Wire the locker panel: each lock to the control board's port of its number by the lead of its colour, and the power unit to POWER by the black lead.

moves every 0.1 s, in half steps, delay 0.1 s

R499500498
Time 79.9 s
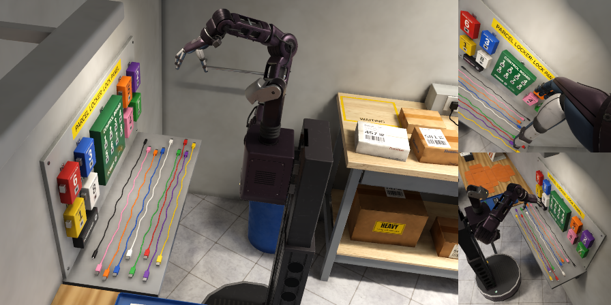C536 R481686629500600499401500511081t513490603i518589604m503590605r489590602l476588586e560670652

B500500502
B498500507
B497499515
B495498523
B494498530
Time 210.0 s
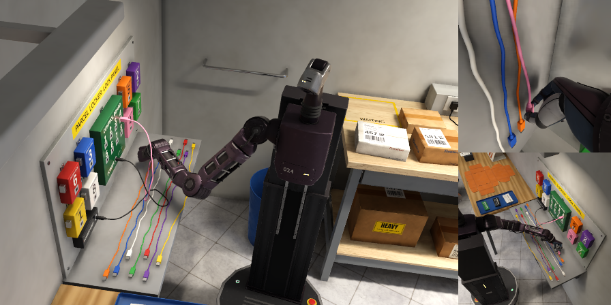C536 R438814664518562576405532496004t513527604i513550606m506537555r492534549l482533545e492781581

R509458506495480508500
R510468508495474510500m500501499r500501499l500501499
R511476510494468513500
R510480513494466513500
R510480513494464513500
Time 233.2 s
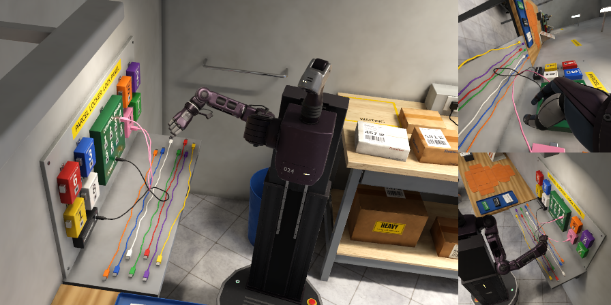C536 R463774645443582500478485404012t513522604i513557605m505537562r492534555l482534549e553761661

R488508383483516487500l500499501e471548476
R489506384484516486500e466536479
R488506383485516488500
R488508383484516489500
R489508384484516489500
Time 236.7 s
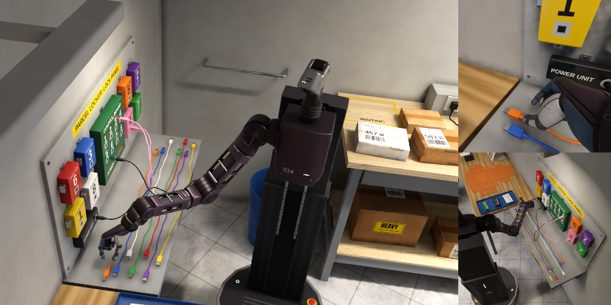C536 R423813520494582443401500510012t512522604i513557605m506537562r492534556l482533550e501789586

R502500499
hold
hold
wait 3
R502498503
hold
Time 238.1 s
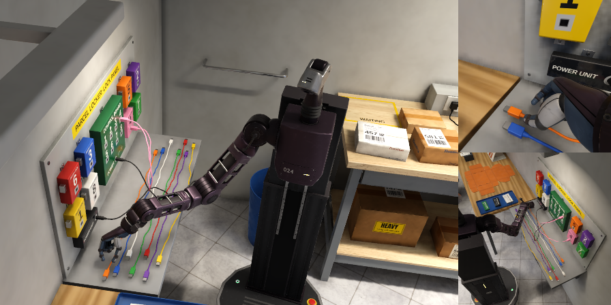C536 R423815518494582443401500510012t512522604i513557605m506537562r492534556l482533550e501788583

R497524473
R498524482
R501518490
R501512494
R501506497
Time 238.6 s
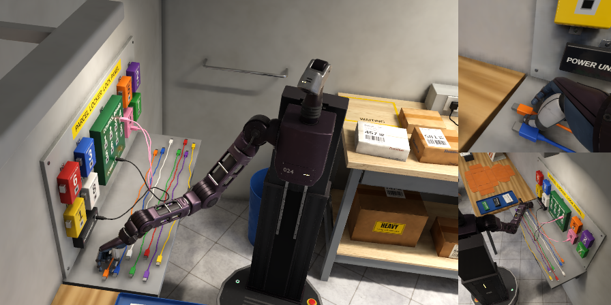C536 R422821513492582444401498511012t513522604i513557605m506537562r492534556l482533550e501787578

R502504499
hold
Rt499504500i500496500
hold
Rt499505500i500495500
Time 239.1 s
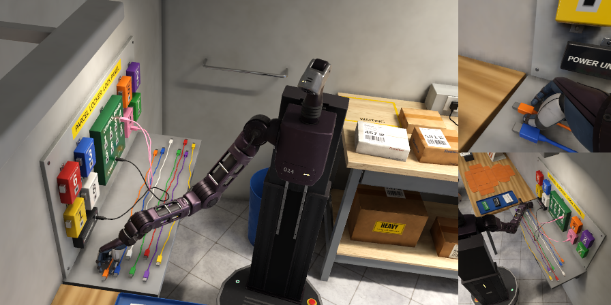C536 R422821513493582444401498511009t514524605i513555605m506537562r492534556l482533550e501787578

Rt499505500i501495500
Rt499505500i501495500
Rt498502500i500498500
Rt499506498i500495498r500500499l500500499
Rt499512496i501490496m500500497r500500498l501500498
Rt500515494i502487495r500500497
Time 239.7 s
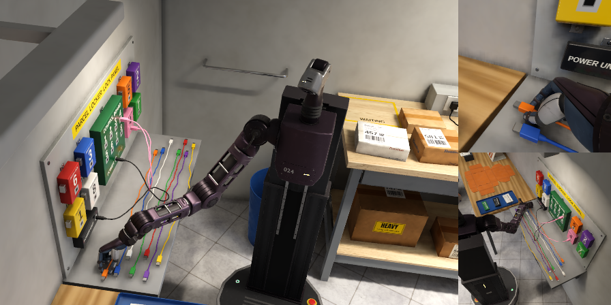C536 R422821513493582444401498511004t514527605i513551605m506537562r492534555l482533550e501787578

Rl501500498
R503500501m500500497r500500498l501500498
R503492501i502487496r500500498l500500498
R503482501t499512497i502489497m500500497r500500498l500500498
R504464500499502503500t499507499i501492498m500500497r500500498l500500498
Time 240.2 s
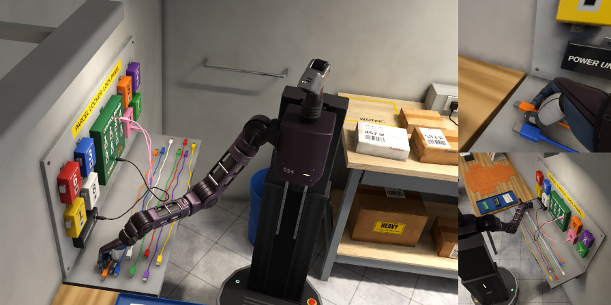C536 R422820513493582444401499511003t514528604i513551605m506537557r492534552l483533547e501787578

R512452500500504504500t500505499i501494498r500500498e503502508
R528446499500508507500t501506498r500501498l500501499
R545442500498512513500r500501499
R565446502498520520500t501507498i501493498
R579450502499526524500t501509497i501491497r500501499l500501499
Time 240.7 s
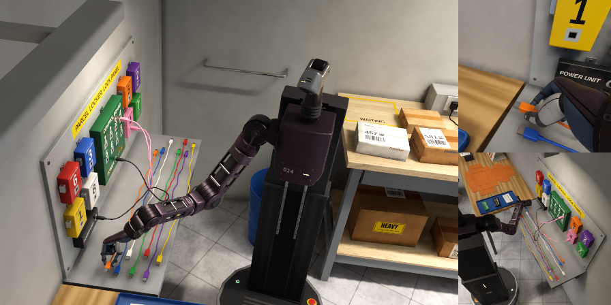C536 R428808513483581444402491518004t513527604i513551605m506537555r492534549l482534545e509792579

R585454504499528524500t501510497i502490497m500501499e581532490
R580452511498530527500t501511497i502489496l500501499e565524502
R568446526498530527500t501512496i502487495m500500498r499501499e555518508
R553438540498530527500t502514496i502486495m500500499l500500499e552514501
R537430555500532526500l500500499e551510494
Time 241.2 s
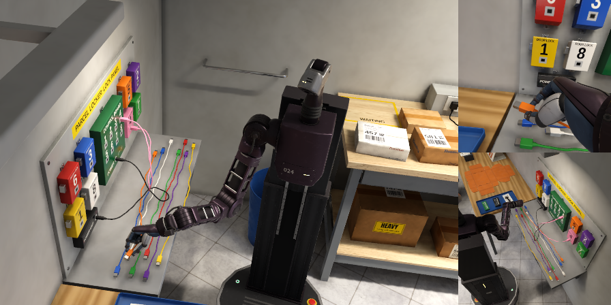C536 R446794517452573452414471542004t513528604i513550605m506538553r491535548l482535544e526798579

R525424567500532526500r500501499
R518420574500532526500
R514420576501532525500e528502492
R513420577501532525500e529500482
R514418576501532525500e521500485
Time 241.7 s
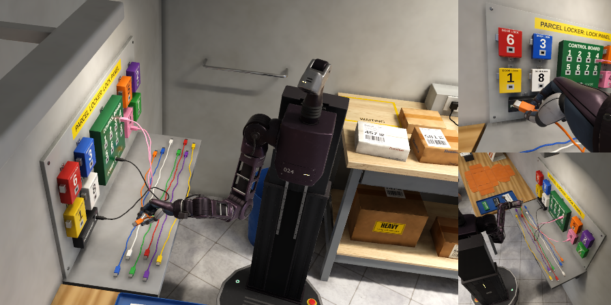C536 R450774536426559469437455563003t514528605i513551605m506538553r491536547l482535543e535799577

R514418576501532525500e512498485
R512422575500532523500e500496488
R507432571498530520500e489496486
R501446566496530512500e489494474
R492468559491528501500e487488464
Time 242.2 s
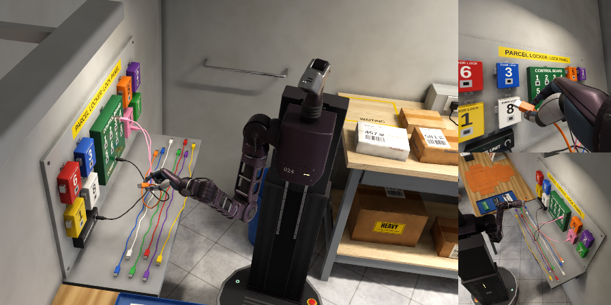C536 R452755556410543491466446577003t514528605i513551605m506538553r491536547l482535543e535798573

R487484551486528492500e484484456
R481500545482526486500t500509497i501490497e483478447
R477512543478526480500t500505498i501494498e480474442
R476518541477524479500t500506498i501493498m500500501r500499501l501500501e477468441
R474518542476524477500t500508497i501492497e475460433
